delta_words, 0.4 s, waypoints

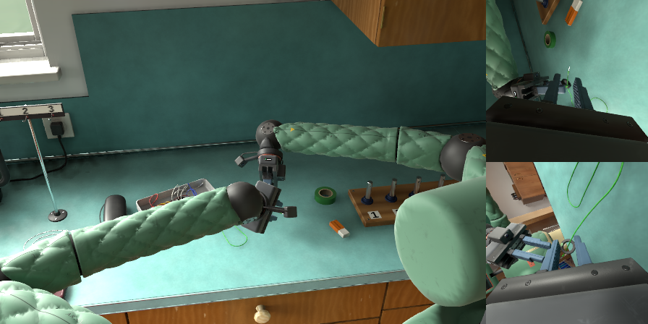R 48 815 1003, -10 51 -85, 7 86 51, 28. L 66 778 938, 38 65 66, -39 76 -52, 26. Camera 889, -1 56 83, 100 2 0

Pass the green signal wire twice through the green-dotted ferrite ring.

R right 0 close 28 L right 4 down 17 away 14 tipnear 7 cw 8 tipright 9 close 4
